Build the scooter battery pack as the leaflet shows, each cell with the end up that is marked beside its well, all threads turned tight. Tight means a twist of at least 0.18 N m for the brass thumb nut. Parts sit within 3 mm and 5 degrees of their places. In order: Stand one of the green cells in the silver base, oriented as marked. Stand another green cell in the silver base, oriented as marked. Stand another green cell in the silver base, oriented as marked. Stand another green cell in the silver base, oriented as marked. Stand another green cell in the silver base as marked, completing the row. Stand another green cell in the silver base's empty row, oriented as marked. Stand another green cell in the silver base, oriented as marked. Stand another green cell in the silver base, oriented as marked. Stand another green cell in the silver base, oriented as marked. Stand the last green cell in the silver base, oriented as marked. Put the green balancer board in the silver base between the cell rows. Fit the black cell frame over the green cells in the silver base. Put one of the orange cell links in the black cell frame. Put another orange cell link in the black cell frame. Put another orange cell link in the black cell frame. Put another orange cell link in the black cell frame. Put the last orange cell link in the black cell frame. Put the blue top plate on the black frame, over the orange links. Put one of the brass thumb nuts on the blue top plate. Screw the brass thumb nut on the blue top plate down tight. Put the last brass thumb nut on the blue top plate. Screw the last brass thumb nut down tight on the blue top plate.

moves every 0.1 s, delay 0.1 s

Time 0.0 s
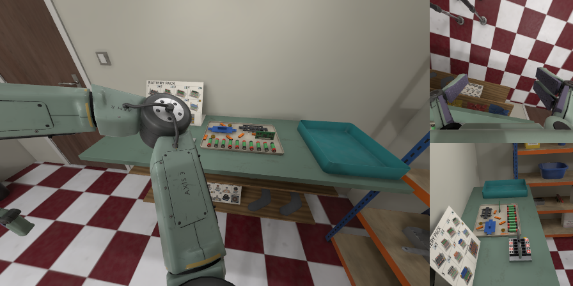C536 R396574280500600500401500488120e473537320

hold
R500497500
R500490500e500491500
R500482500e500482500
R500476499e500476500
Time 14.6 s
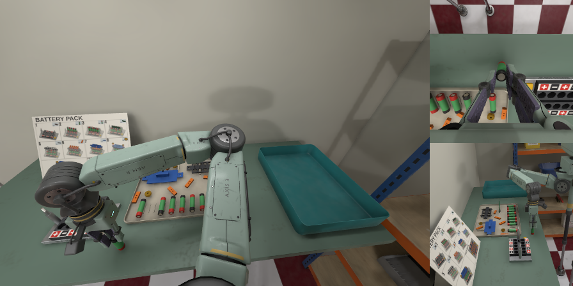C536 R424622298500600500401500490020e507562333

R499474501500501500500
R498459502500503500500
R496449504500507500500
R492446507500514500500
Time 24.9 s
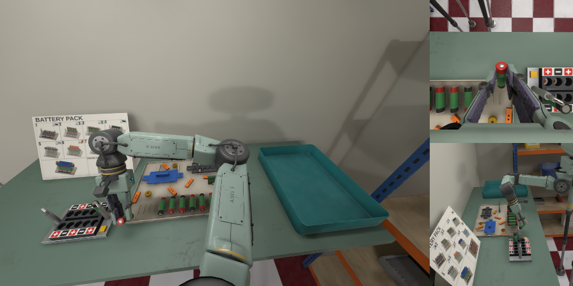C536 R425618312504590456401500489020e512577335

R497509486473500497500
R497509486473500497500
R498508487473500497500
R498507488476500497500
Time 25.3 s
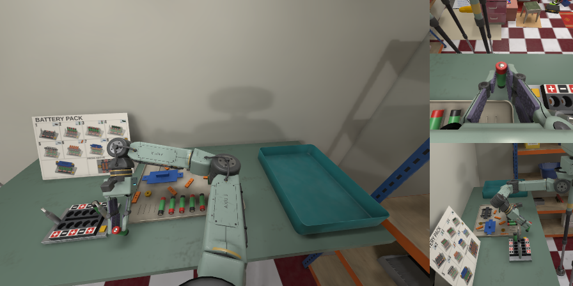C536 R424622306508566425401500489020e507592335

R498505491483500498500
R498503494490500499500
hold
R500500500499500500500
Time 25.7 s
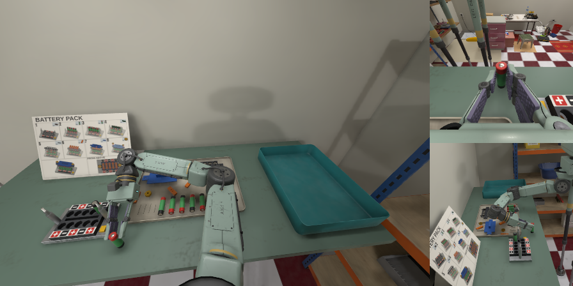C536 R423624302509543410401500489020e504603333

hold
hold
R500503500
R500506500501500499500
R500507500
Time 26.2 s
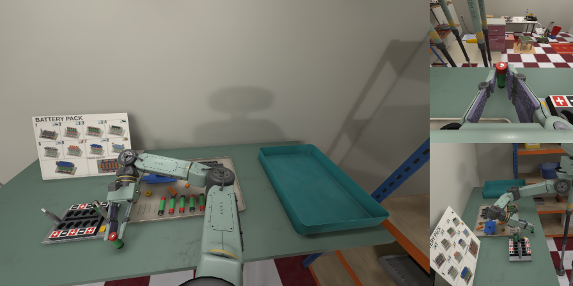C536 R423624302510543410401500489020e504603333

R500506499501500499500e500497501
R500503499501500500500
hold
hold
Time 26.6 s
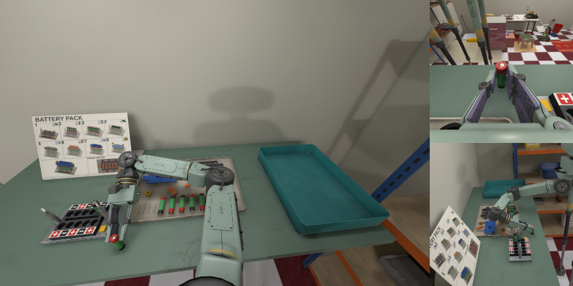C536 R423627302510544411401501489020e504603333

hold
R500500500500500500516
hold
hold
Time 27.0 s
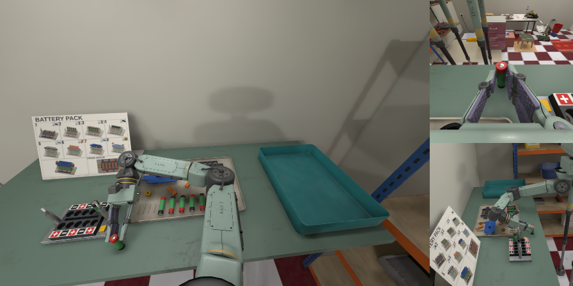C536 R423627302510544411401501489021e504603333

hold
hold
hold
R500500500501500500500
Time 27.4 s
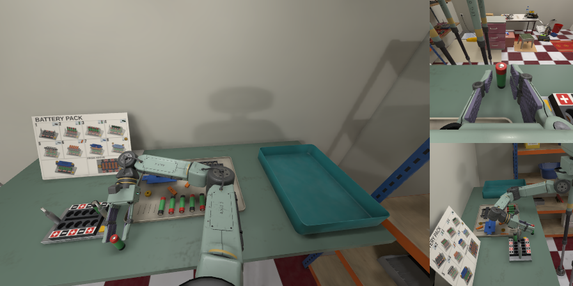C536 R423627302510544411401501489036e504603333

R500500500506500500500
R500499499511500501500
R500498497518500502500
R501497497523500502500
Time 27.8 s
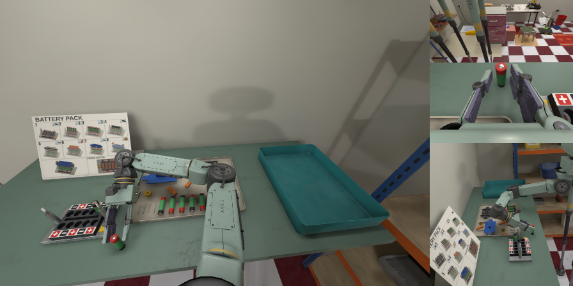C536 R423626302510554416401501490036e505600334

R501496497525500503500
R500496496526500503500
R500496496526500503500
R500495497526500503500
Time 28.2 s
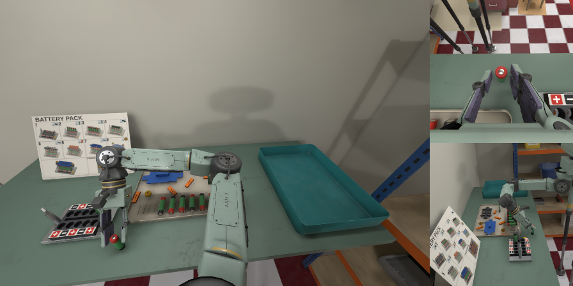C536 R423625300507580441401501490036e508588335

R501495497526500503500
R501496497525500503500
R500496497524500503500
R500495498524499503500
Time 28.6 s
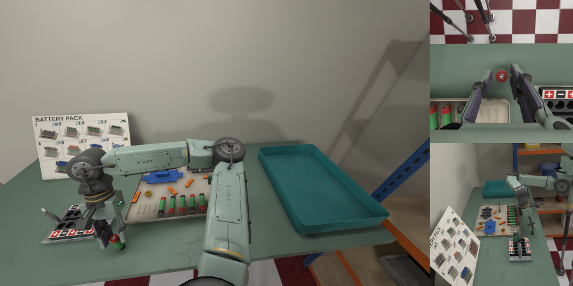C536 R424623299503597475400501490036e509574335

R500496498519499503500
R500497498513500502500
hold
hold
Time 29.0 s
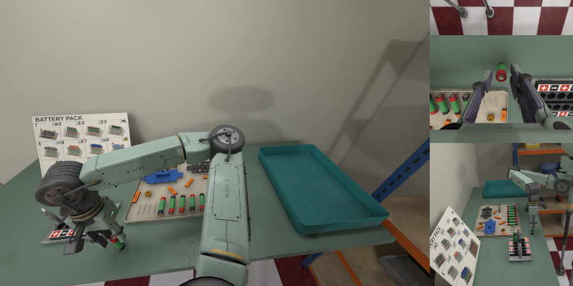C536 R424622298500600500401500490036e507563333

R500500501500500500500
hold
R500500500500500500464
hold
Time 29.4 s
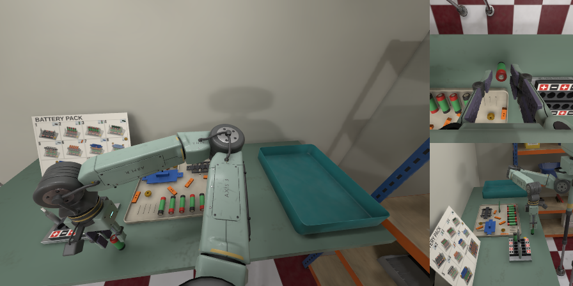C536 R424622298500600500401500490036e507562333

hold
hold
hold
hold
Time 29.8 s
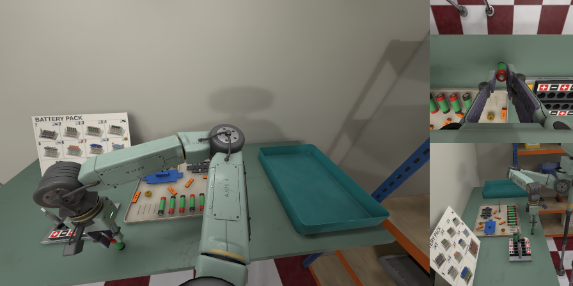C536 R424622298500600500401500490020e507562333

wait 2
R500498500
R499488500
R497475502500503500500
R487465509500512500500
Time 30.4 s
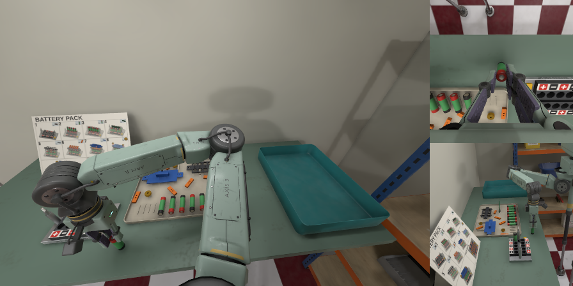C536 R423620298500600500401500490019e507561333

R476461517500521500500
R467461522500527500500
R464464524500530500500
R464465525500531500500
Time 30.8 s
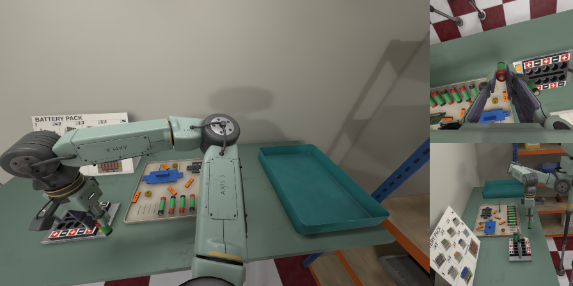C536 R415604304500600499401500517019e501552330

R463466525501531501500e468488494
R462468526501533501500e464491493
R462476526501533500500e464491491
R466500524501529500500e469497493
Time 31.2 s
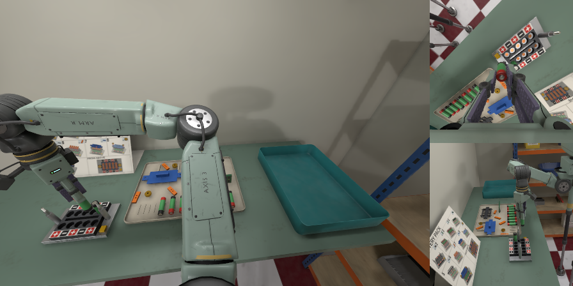C536 R399590315500600499419501559019e487546327

R471525519501524500500
R483545512501514501500
R494551505
R500543501501501501500
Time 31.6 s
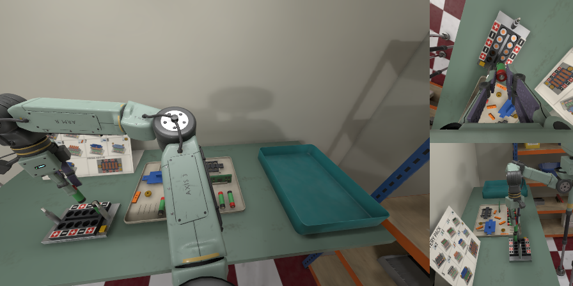C536 R387597323501600499444501583019e476548326

R501532500
R500516499
R501505500
hold
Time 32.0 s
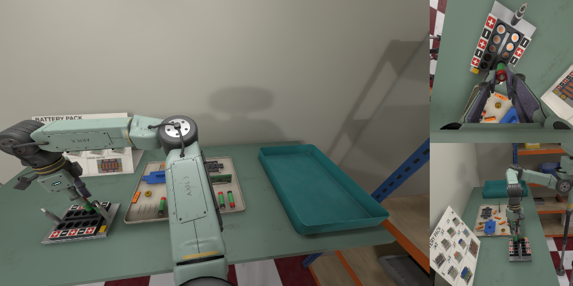C536 R387611323500600500445500583019e477554328

R500500500
hold
R500503500
R500505501
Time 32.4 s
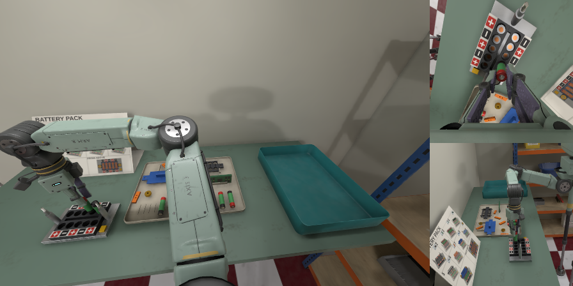C536 R387611323500600500445500583019e477554329

R500506501
R500505500
R500505500
R500505500
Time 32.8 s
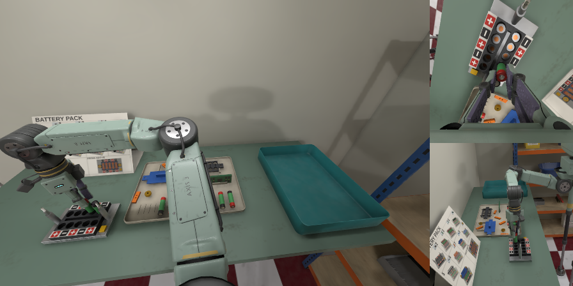C536 R387613323500600500445500583019e477555329

R500506500
R500506500
R500506501
R500505500
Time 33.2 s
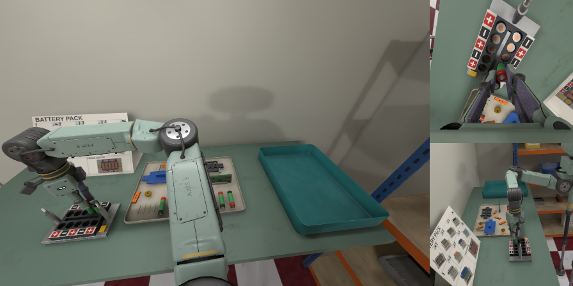C536 R387616323500600500445500583019e477556329

R500505500
hold
hold
R500500500500500500510
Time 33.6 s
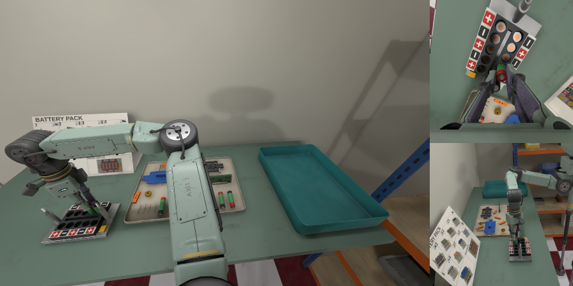C536 R387617323500600500445500583019e477557330

R500500500500500500508
hold
hold
hold
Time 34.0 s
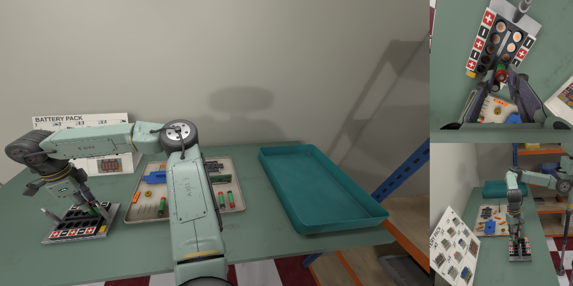C536 R387617323500600500445500583027e477557330

R500492500
R501481500
R508469501501496499500
R518463502502491497500
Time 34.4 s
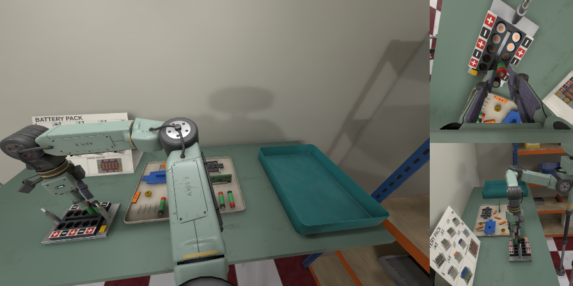C536 R388612323500600500444500583027e477555329

R532474502504484494500
R545491503507477493500
R552506504508473492500
R554510504509473492500
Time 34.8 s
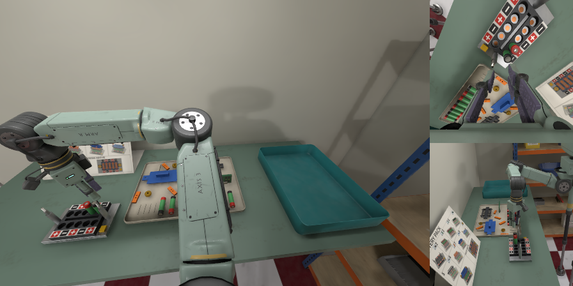C536 R402604324506599509424499565027e486548328

R552511504509473493500
R553512504510472494500
R552512505510473496500
R553512504511473496500
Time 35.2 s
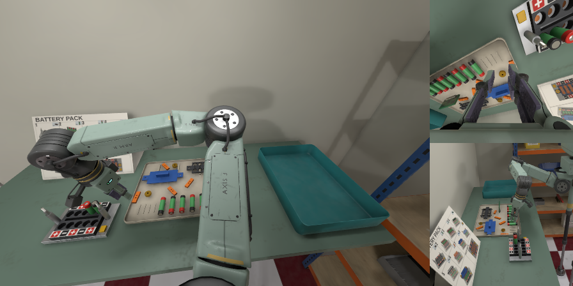C536 R424609326508596526405499531027e505547328

R552512504511473497500
R548512504510475499500
R535515503507482500500
R518519501504491500500
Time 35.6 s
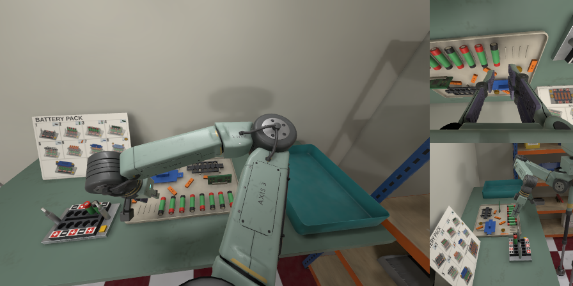C536 R445614328497591542400499493027e532550322

R504516500
R500507500500500499500
hold
hold
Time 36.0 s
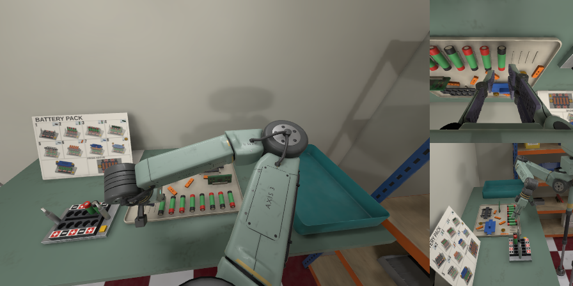C536 R448619328495590544401500489027e539553320

R499511500
R499521500
R500527500
R501526499
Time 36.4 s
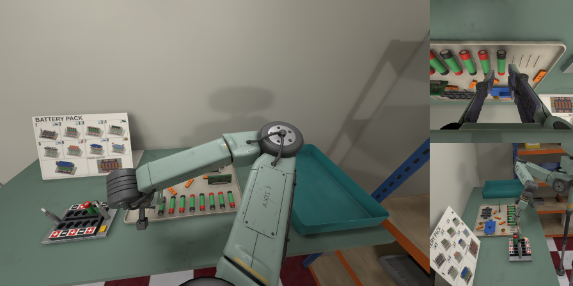C536 R448624328495590544401500489027e537554322

R500521499
R500514500
R500507500
hold
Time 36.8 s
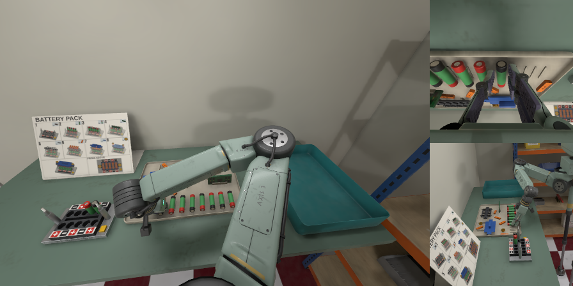C536 R448632328495590544401500489027e536558324

R500500500
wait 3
R500500500500500500473
hold
hold
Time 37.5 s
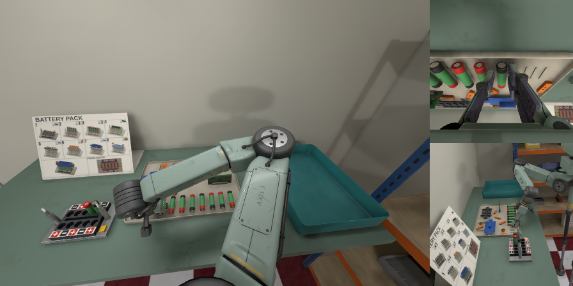C536 R448632328495590544401500489025e536558324

hold
hold
hold
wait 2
R500493500
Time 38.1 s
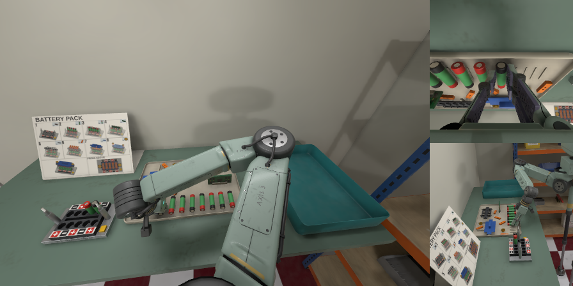C536 R448632328495590544401500489020e536558324

R500481500e504493496
R497471497494500499500e503492496
R492469492485501498500e498495500
R488473487478500497500
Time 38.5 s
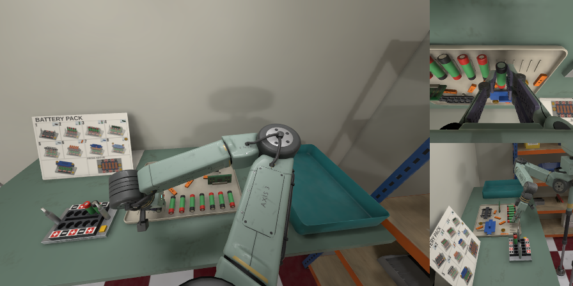C536 R447624327496592538401500489020e537556322

R485482485474500497500
R484488484472500497500
R483490483471500497500
R484491483471500497500
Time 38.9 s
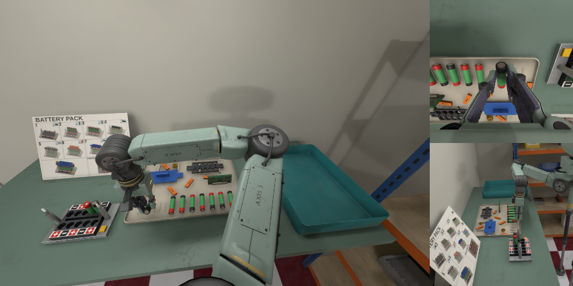C536 R441616321500600502401501489020e532558325

R484491483471500497500
R484490484472500497500
R484490484472500497500
R485490484472500497500
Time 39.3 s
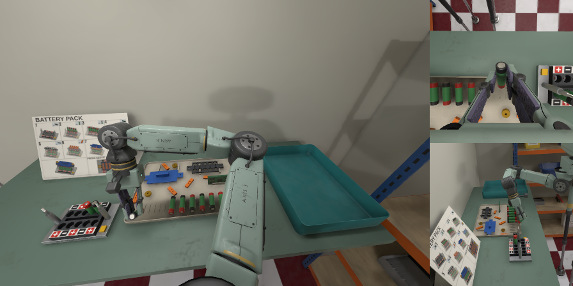C536 R434612314505592461401500489020e522566331

R485490484472500497500
R485493484472501497500
R484499484471501497500
R485512485473500497500
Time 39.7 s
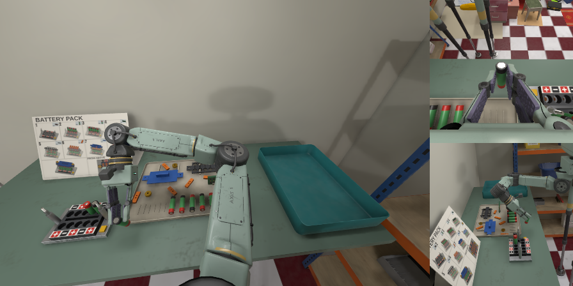C536 R428609307508569428401500490020e512577334

R487528487477500498500e483542500
R491536491483500498500e488536498
R495534495491500499500
R499523498
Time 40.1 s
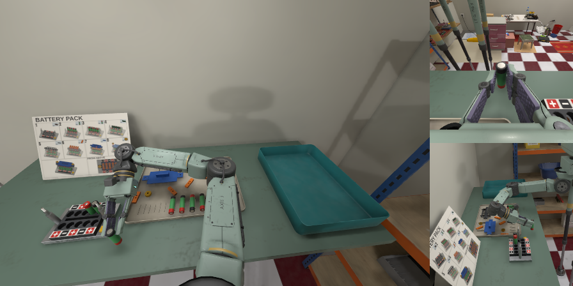C536 R423620302510543410401501489020e505594335

hold
hold
hold
R500500501
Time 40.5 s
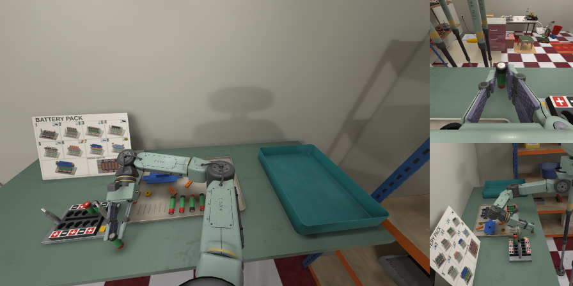C536 R423624302510543410401500489020e504597334

R500502500
R500504500
R500506499
R500507500501500499500
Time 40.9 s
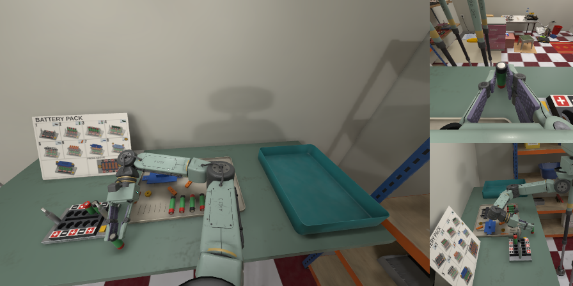C536 R423625302510543410401500489020e504598334

R500506500
hold
hold
hold
R500500500500500500516
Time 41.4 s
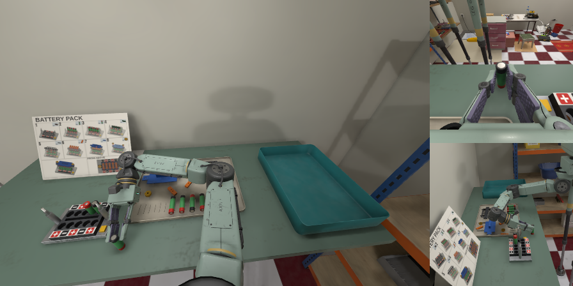C536 R423627302510544411401501489020e504598334

hold
hold
hold
hold
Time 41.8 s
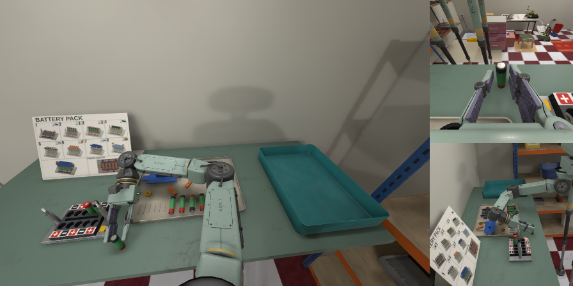C536 R423627302510544411401501489035e504598334

hold
R500499499503500501500
R500499498508500501500
R500498498515500501500
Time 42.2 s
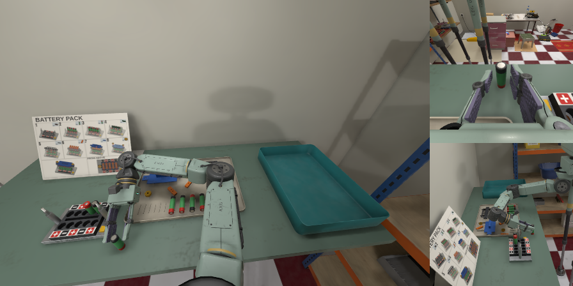C536 R423627302510545411401501489036e504598334

R500497498521501502500
R501496497524500503500
R501496497526500503500e510463501
R500496497526500503500e508461500
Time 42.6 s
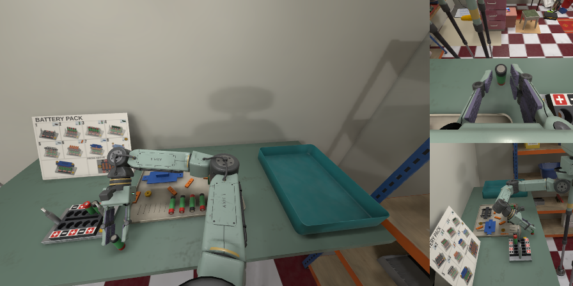C536 R423626301508568427401501490036e508588335

R500496497526500503500
R500496497526500503500
R501496498526500503500
R501495498526500503500
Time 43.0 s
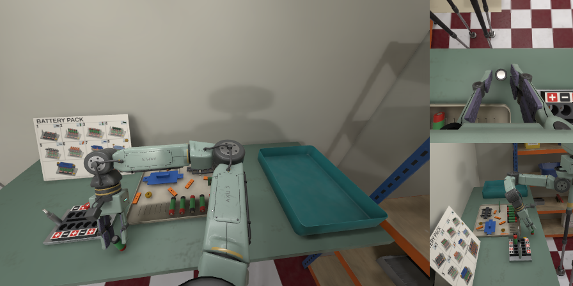C536 R423626300505590457401501490036e510574335

R500495497525500503500
R500496497521499503500
R500497499515499502500
R500498500509500502500
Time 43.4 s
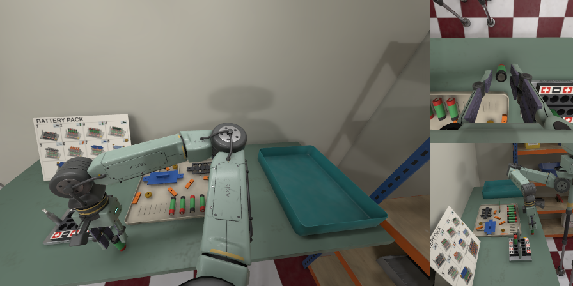C536 R423624299501600492401500490036e508560332

hold
R500499500501500500500
R500500500
hold
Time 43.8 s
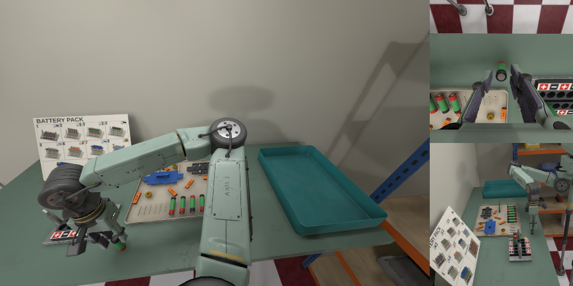C536 R423624298500600500401500489036e508556331

R500498500500500500464
hold
hold
hold
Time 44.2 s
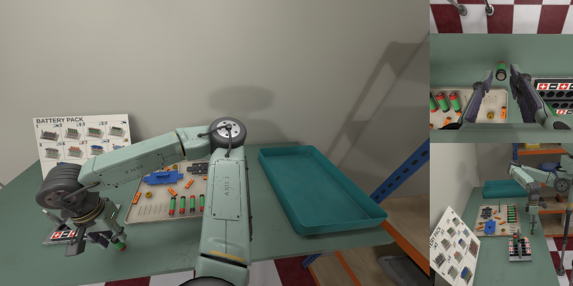C536 R423623298500600500401500489032e507556331

hold
hold
hold
hold
